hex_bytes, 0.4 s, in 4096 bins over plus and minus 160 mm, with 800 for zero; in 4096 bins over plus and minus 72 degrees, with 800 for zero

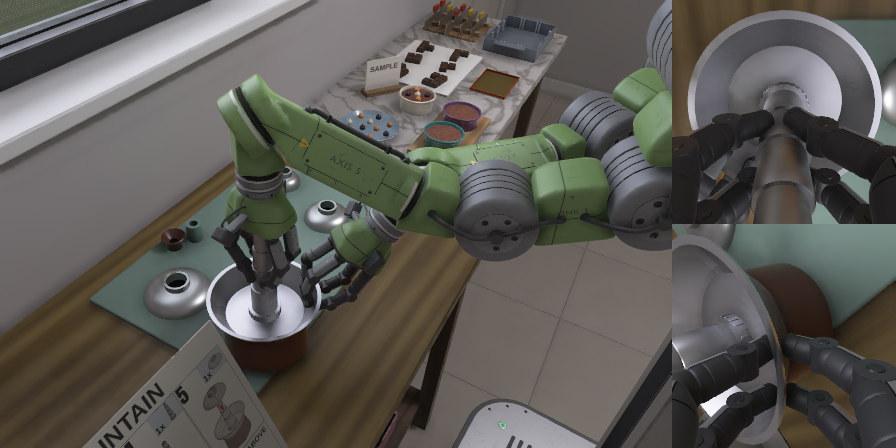R -4 661 615, -62 77 -16, 75 64 19, 0, tips 18 -10 145, 18 5 145, -18 4 145, -18 -11 145. L -77 596 599, 0 100 0, -85 0 52, 5, tips 21 7 142, 18 -14 145, -18 -1 142, -18 8 142. Base. Camera 765, 3 64 76, 100 -5 0

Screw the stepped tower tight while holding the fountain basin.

800800800800800800FFF8008008008008008008008008008008008007FC7FF80680780687FFFF80884E8517DA7978987DA7EC7F77DA84783D800800800
